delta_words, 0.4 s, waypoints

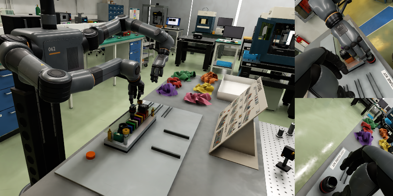R -38 444 992, 0 100 0, 33 0 94, 49, tips 17 14 123, 27 80 125, 6 80 125, -13 40 67. L 73 356 1092, 0 100 0, 29 0 96, 38, tips 17 -19 123, 26 -74 124, 6 -74 125, -13 -40 67. Base. Camera 545, 3 40 92, 100 -7 0

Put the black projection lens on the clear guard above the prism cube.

R left 5 down 13 away 7 ccw 10 open 1t500500500i500500500m500500500r500500500 L right 0t500500500i501500500m500500500r500500500 B500500500
